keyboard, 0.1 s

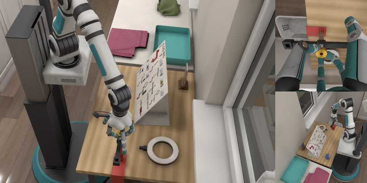R -30 1029 728, 0 100 0, 85 0 53, 22, tips 0 -18 144, 89 -29 145, 12 16 145, -12 15 145, -89 -29 145. Base. Camera 2045, 3 72 69, 100 -4 0

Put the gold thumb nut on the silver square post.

> f1 x15
